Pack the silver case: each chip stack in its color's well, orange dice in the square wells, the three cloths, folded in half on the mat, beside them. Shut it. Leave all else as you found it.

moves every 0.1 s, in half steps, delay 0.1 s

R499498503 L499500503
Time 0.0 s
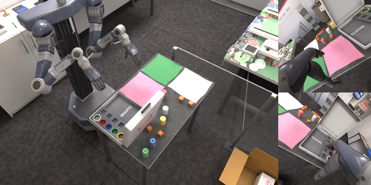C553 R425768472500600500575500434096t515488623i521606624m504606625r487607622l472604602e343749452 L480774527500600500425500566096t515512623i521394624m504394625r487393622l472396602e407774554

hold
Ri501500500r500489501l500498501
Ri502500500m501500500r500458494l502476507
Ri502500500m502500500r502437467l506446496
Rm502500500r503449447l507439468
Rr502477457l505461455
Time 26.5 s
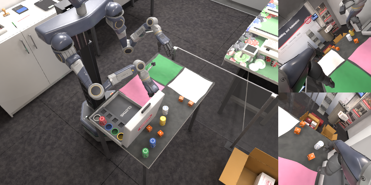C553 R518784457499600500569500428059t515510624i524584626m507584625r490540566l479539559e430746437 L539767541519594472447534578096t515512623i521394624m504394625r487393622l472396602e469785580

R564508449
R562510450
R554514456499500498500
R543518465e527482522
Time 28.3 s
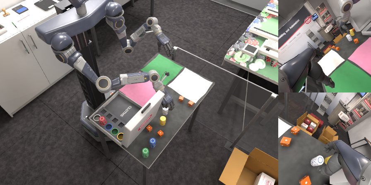C553 R538792443500600500569500428059t515510624i524584626m507584625r490540566l479539559e441741446 L539767541519594472447534578096t515512623i521394624m504394625r487393622l472396602e469785580

R496534500t500503500i500500499m500499500r500499500l500501500
R497532499t500505500i500497500m500497500r500500499
R497528499t500497500i500499500m500499500r500500501l500500501
R498520501i500499500
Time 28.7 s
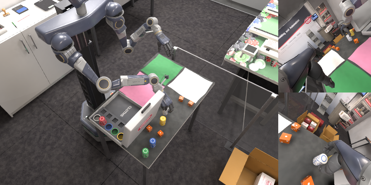C553 R537800443500600500569500428051t515516624i523582625m506581625r490540565l479540559e440744447 L539767541519594472447534578096t515512623i521394624m504394625r487393622l472396602e469785580

R496510502m500501500
hold
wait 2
Rt500505500i500495500m500495500
hold
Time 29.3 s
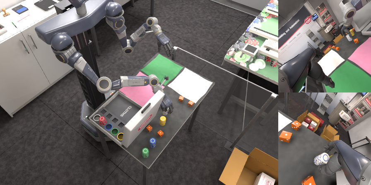C553 R537802443500600500569500428054t515512624i523582625m506582625r490540566l478539560e440745448 L539767541519594472447534578096t515512623i521394624m504394625r487393622l472396602e469785580

Rt500505500i500495500m500495500
Rt500504500i500495500m500495500
Rt500503500i500495500m500495500
Rt500503500i500496500m500495500
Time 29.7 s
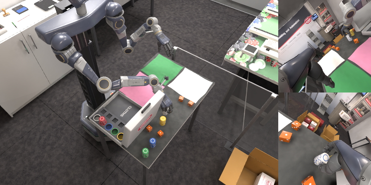C553 R537802443500600500569500428043t515518624i523576625m506576625r490540566l478539560e440745448 L539767541519594472447534578096t515512623i521394624m504394625r487393622l472396602e469785580

Rt500503500i500496500m500498500
Rt500504500i500496500m500501500
Ri500496500m500501500
Rt499504500i500501500
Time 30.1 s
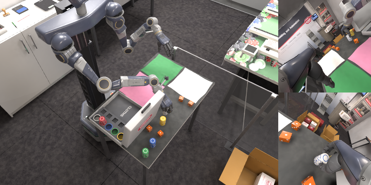C553 R537802443500600500569500428036t516521624i524570625m506573625r490540566l478539560e440745448 L539767541519594472447534578096t515512623i521394624m504394625r487393622l472396602e469785580

Rt500502500i500498500m500497500
Rt500507499i499495499m500495499r500500498l501500498
R497500499t501512497i499492498m500493498r500500497
Rt501514497i499492498m500493498l501500497
Rt501515497i499491499m499492498r500500497
Rr500500497l500500498
